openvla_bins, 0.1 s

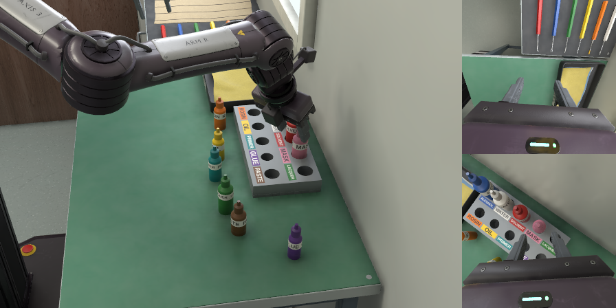R 125 -48 1192, 28 52 81, 75 41 -52, 48. L -198 -374 1543, 21 76 62, 97 -25 -3, 60. Base. Camera 1610, -1 -79 -62

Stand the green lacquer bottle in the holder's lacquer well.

123 129 123 129 136 133 118 128 128 128 128 128 128 139 128 128 128
